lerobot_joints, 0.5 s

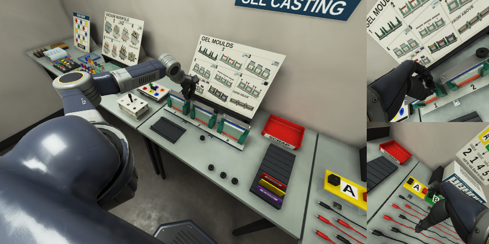R joints 80 66 -63 111 62 -87 17, 452 -360 203, 0 0 -100, 100 0 0, 96, tips 15 -12 123, 21 106 124, 4 106 125, -13 107 122, -28 104 102. L joints 66 86 -92 79 76 -52 19, 588 385 140, 0 -1 -100, -100 -2 0, 17, tips 15 -28 124, 24 -60 126, 7 -61 125, -10 -43 56, -22 -42 51. Torso joints 558. Base. Head 37 49. Camera 95 47 617, 52 40 -75, 60 -80 0
{"right_j1.pos": 80.3, "right_j2.pos": 65.8, "right_j3.pos": -63.3, "right_j4.pos": 111.1, "right_j5.pos": 61.7, "right_j6.pos": -86.9, "right_j7.pos": 17.1, "right_grip.pos": 100, "right_thumb_x.pos": 14.9, "right_thumb_y.pos": -12.0, "right_thumb_z.pos": 123.1, "right_index_x.pos": 21.1, "right_index_y.pos": 105.6, "right_index_z.pos": 124.2, "right_middle_x.pos": 4.0, "right_middle_y.pos": 106.3, "right_middle_z.pos": 125.3, "right_ring_x.pos": -12.5, "right_ring_y.pos": 106.7, "right_ring_z.pos": 121.6, "right_little_x.pos": -28.2, "right_little_y.pos": 104.4, "right_little_z.pos": 102.2, "left_j1.pos": 65.6, "left_j2.pos": 86.4, "left_j3.pos": -91.9, "left_j4.pos": 79.1, "left_j5.pos": 76.3, "left_j6.pos": -51.6, "left_j7.pos": 19.0, "left_grip.pos": 18, "left_thumb_x.pos": 14.8, "left_thumb_y.pos": -28.2, "left_thumb_z.pos": 124.4, "left_index_x.pos": 23.8, "left_index_y.pos": -59.7, "left_index_z.pos": 125.6, "left_middle_x.pos": 6.7, "left_middle_y.pos": -60.6, "left_middle_z.pos": 125.5, "left_ring_x.pos": -10.2, "left_ring_y.pos": -42.8, "left_ring_z.pos": 56.1, "left_little_x.pos": -22.1, "left_little_y.pos": -42.1, "left_little_z.pos": 51.0, "t1.pos": 558.3, "forward.pos": 0.0, "left.pos": 0.0, "turn_left.pos": 0.0, "pan.pos": 37.1, "tilt.pos": 48.7}

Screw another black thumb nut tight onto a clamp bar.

{"right_j1.pos": 80.3, "right_j2.pos": 65.8, "right_j3.pos": -63.2, "right_j4.pos": 111.2, "right_j5.pos": 61.7, "right_j6.pos": -87.0, "right_j7.pos": 17.1, "right_grip.pos": 100, "right_thumb_x.pos": 14.9, "right_thumb_y.pos": -12.0, "right_thumb_z.pos": 123.1, "right_index_x.pos": 21.1, "right_index_y.pos": 105.6, "right_index_z.pos": 124.3, "right_middle_x.pos": 3.9, "right_middle_y.pos": 106.3, "right_middle_z.pos": 125.3, "right_ring_x.pos": -12.6, "right_ring_y.pos": 106.7, "right_ring_z.pos": 121.6, "right_little_x.pos": -28.2, "right_little_y.pos": 104.3, "right_little_z.pos": 102.2, "left_j1.pos": 66.4, "left_j2.pos": 86.5, "left_j3.pos": -91.7, "left_j4.pos": 79.5, "left_j5.pos": 76.6, "left_j6.pos": -51.9, "left_j7.pos": 18.5, "left_grip.pos": 2, "left_thumb_x.pos": 17.4, "left_thumb_y.pos": -43.3, "left_thumb_z.pos": 120.6, "left_index_x.pos": 21.9, "left_index_y.pos": -50.2, "left_index_z.pos": 122.4, "left_middle_x.pos": 6.5, "left_middle_y.pos": -56.3, "left_middle_z.pos": 124.1, "left_ring_x.pos": -10.6, "left_ring_y.pos": -42.2, "left_ring_z.pos": 55.8, "left_little_x.pos": -21.7, "left_little_y.pos": -42.2, "left_little_z.pos": 51.0, "t1.pos": 558.3, "forward.pos": 0.0, "left.pos": -0.2, "turn_left.pos": 0.0, "pan.pos": 37.1, "tilt.pos": 48.7}
